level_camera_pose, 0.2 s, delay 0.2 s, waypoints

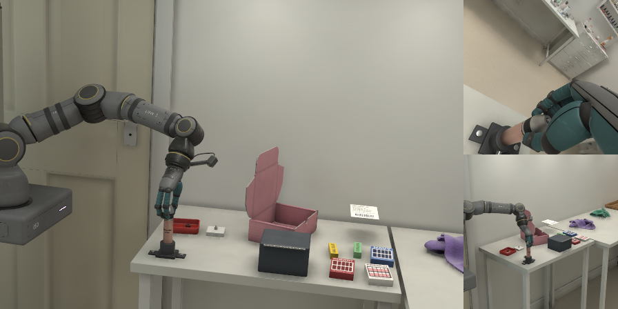R -122 556 1626, 0 100 0, -44 0 -90, 20, tips 11 22 105, 18 55 105, 3 54 105. Camera 1428, 1 24 97, 100 -6 0
R469639657500600500456500410020t500500500i500500500m500500500

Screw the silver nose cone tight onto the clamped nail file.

R470639657500600500486500401025t501497500i500504500m500504500
